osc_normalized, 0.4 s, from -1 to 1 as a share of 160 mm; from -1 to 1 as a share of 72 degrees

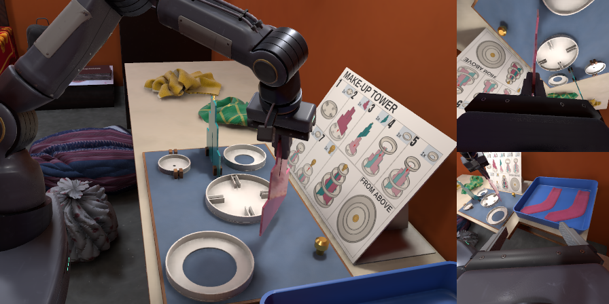R 354 -365 274, 66 54 -52, 58 -81 -11, 110. L 573 150 210, 22 33 -92, -84 55 0, 4. Camera 348 -528 600, 15 86 -49, 99 -15 5

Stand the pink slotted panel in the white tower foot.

[0.000, 0.000, 0.000, 0.000, 0.000, 0.000, -1.00, -0.119, 0.320, -0.030, -0.001, -0.001, 0.217, 1.00]
